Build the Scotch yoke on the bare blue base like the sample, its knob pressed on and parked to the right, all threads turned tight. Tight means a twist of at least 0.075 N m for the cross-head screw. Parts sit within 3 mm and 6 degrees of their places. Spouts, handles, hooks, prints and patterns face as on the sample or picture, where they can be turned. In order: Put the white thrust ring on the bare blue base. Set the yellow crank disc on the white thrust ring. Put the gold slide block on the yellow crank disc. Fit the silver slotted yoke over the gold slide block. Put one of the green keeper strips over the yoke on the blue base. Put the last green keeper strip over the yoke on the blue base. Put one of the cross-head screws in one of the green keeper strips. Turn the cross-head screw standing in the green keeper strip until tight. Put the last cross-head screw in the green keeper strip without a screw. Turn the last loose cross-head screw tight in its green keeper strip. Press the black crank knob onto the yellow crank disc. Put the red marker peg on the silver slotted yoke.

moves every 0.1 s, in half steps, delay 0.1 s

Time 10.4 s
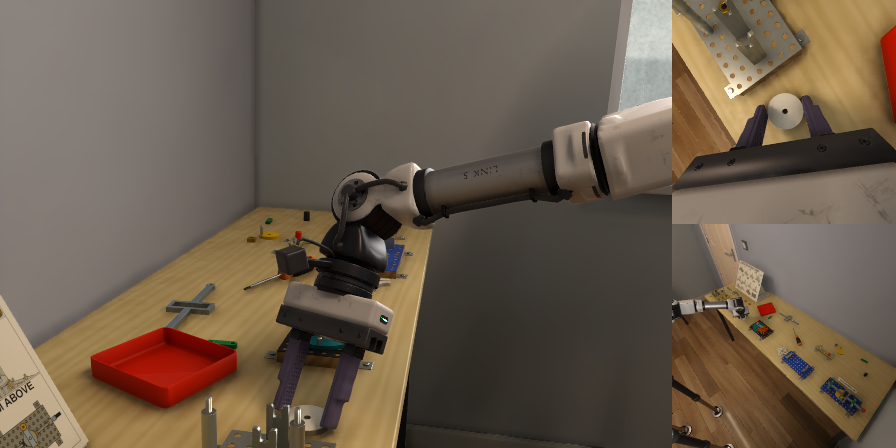C513 R495587399473587458416500554055e589507388

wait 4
R500502500
R500506500
R500508500
hold
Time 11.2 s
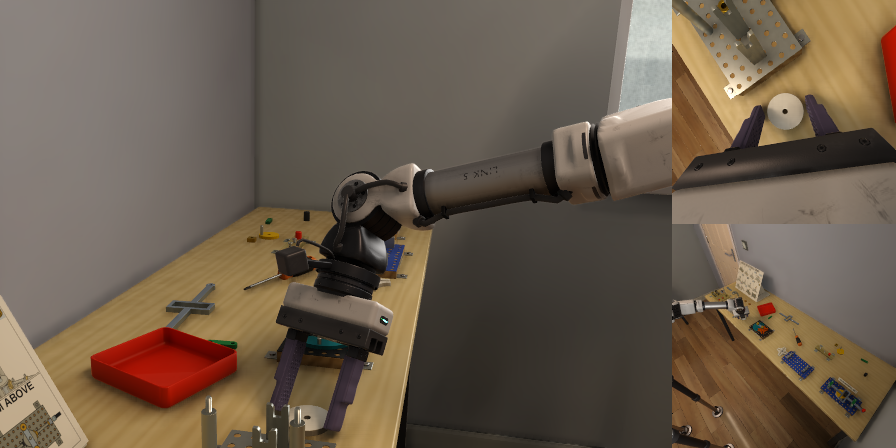C513 R495587398473587458416500554058e589507389

hold
R500504500500500500460
R500504500500500500460
R500504500500500500460
hold
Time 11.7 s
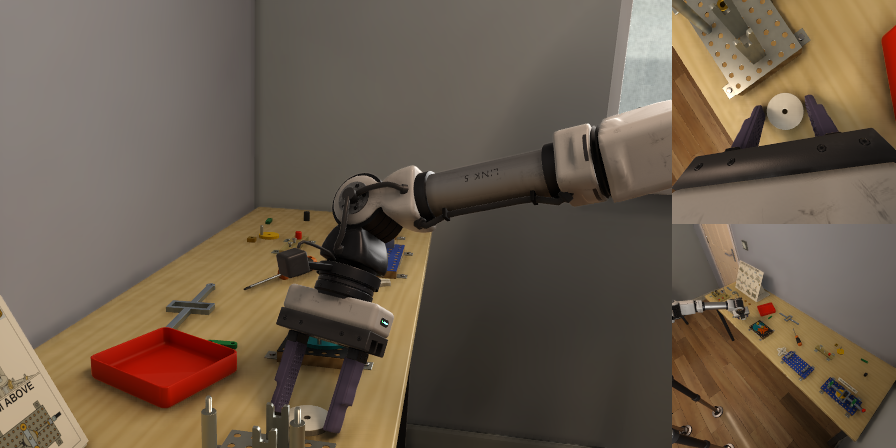C513 R495588399473586458416499554051e589507388

R501504499500500497490
R501504499500500497490
R501504499500500500490
hold
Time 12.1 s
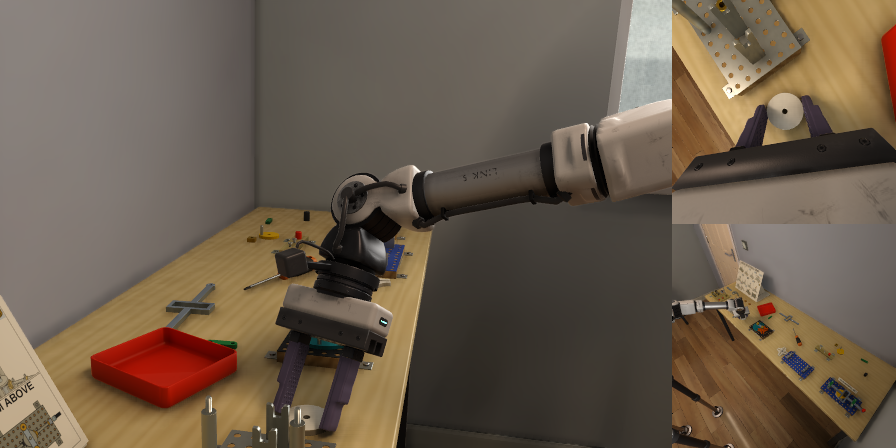C513 R495588399473587458416500554049e589507389

hold
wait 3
R501488499
R500470500
R500444500
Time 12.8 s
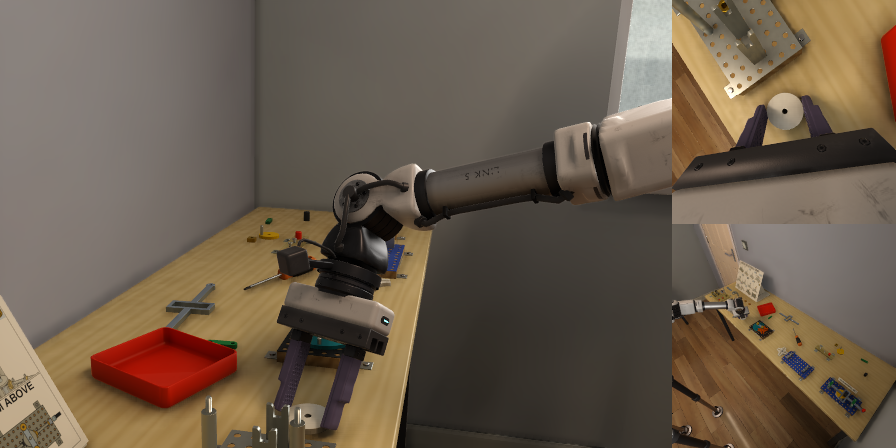C513 R495586398473587458416500554049e590507388

R500428500
R500420500
R499422499
R500440500
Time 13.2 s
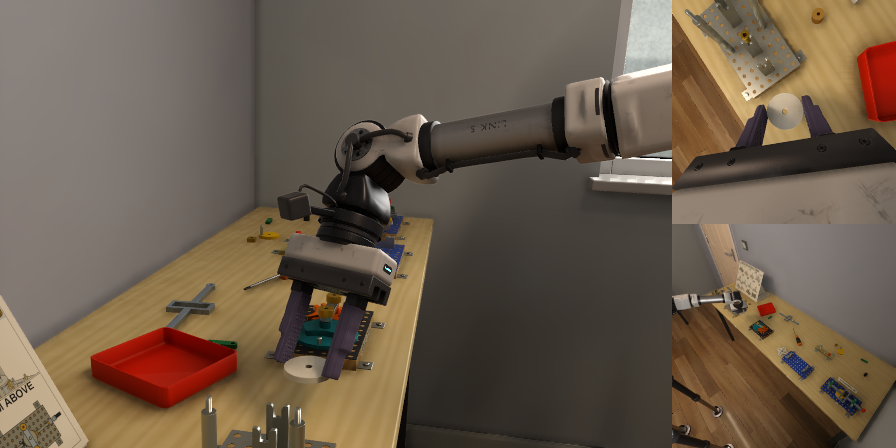C513 R495571399473587458416500554049e591500386

R500460500
R500480500
hold
hold
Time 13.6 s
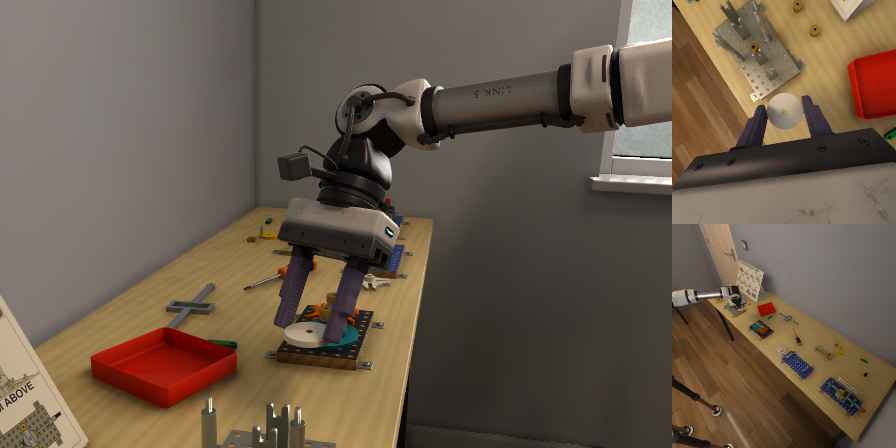C513 R495564399473587458416500554049e591495385

hold
B501499500
B506494499
R500500500 B512488497
B518481496
B524475495
